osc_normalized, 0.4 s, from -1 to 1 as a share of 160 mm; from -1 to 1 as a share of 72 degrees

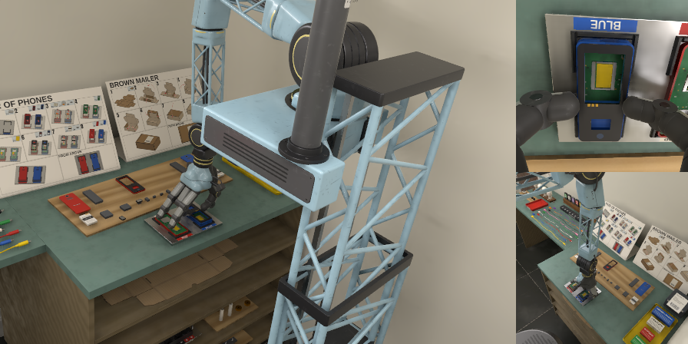R 532 -105 29, 0 4 -100, 3 100 4, 40, tips 0 -33 158, 30 118 162, 0 30 160, -30 118 162. Camera -554 894 1022, 57 -67 -49, -70 -70 13

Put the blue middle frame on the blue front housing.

[0.000, 0.000, 0.000, 0.000, 0.000, 0.000, 0.43, 0.000, -0.018, 0.003, 0.000, 0.000, 0.000, 0.000, 0.023, 0.000, 0.000, 0.000, 0.000]
